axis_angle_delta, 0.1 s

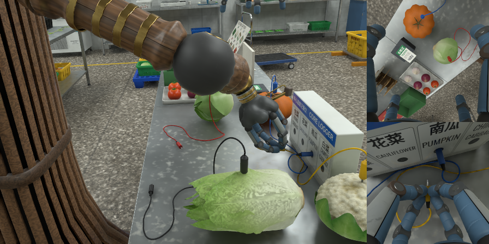R 705 7 71, 51 -11 -85, -73 -57 -37, 11, tips 0 -14 176, 13 0 175, 3 17 177, -17 -3 177. L 665 385 456, 0 0 -100, 0 -100 0, 195, tips 0 110 179, 110 0 179, 0 -110 179, -110 0 179. Camera 478 -913 571, -7 91 -41, 100 5 -5

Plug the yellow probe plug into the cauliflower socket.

right position: 1.2 1.6 0.3; rotation: 0.00 -0.05 1.00 8.0; gripper: 0.0; thumb: 0.0 -0.1 0.0; index: -0.1 0.0 0.0; middle: -0.3 -0.4 -0.2; ring: 0.4 0.3 -0.2
left position: 0.0 0.0 0.0; rotation: -0.18 0.98 0.08 0.1
